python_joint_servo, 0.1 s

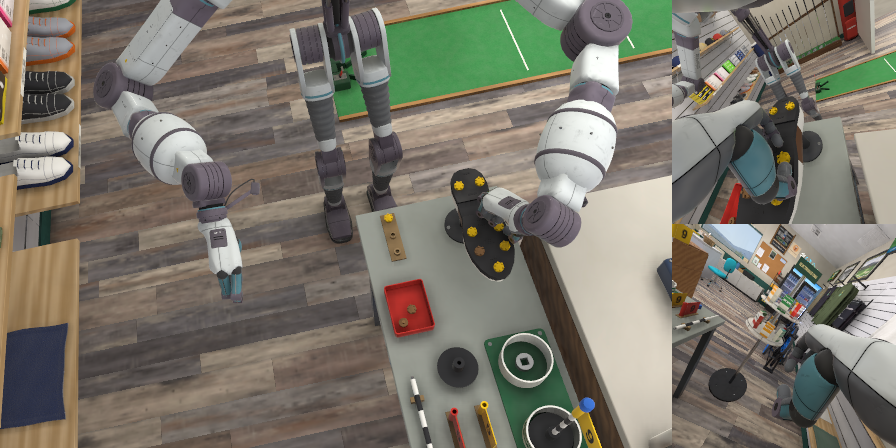R joints 16 53 -9 118 19 -56 39, 664 -415 992, 37 -7 -93, 93 -7 37, 13, tips 24 35 134, 26 82 136, 9 54 93. L joints 83 37 -85 74 112 -99 -119, 650 201 934, -3 -2 -100, 91 41 -4, 17, tips 25 -32 134, 26 -84 135, 9 -55 92. Torso joints 547. Base. Camera 1260 -233 2255, -48 5 -88, 25 97 -8
right.servo_j([0.274, 0.926, -0.150, 2.064, 0.338, -0.976, 0.685])
right.gripper.move(0.013)
right.move_thumb(0.024, 0.035, 0.134)
right.move_index(0.026, 0.082, 0.136)
right.move_middle(0.009, 0.054, 0.093)
left.servo_j([1.454, 0.644, -1.480, 1.295, 1.949, -1.734, -2.070])
left.gripper.move(0.017)
left.move_thumb(0.025, -0.032, 0.134)
left.move_index(0.026, -0.084, 0.135)
left.move_middle(0.009, -0.055, 0.092)
torso.move(0.547)
base.move(0.000, 0.000, 0.000)

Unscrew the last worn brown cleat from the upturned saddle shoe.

right.move_index(0.025, 0.081, 0.136)
right.move_middle(0.009, 0.054, 0.092)
left.servo_j([1.475, 0.643, -1.494, 1.298, 1.966, -1.734, -2.064])
left.gripper.move(0.018)
left.move_thumb(0.024, -0.032, 0.134)
left.move_middle(0.009, -0.054, 0.092)
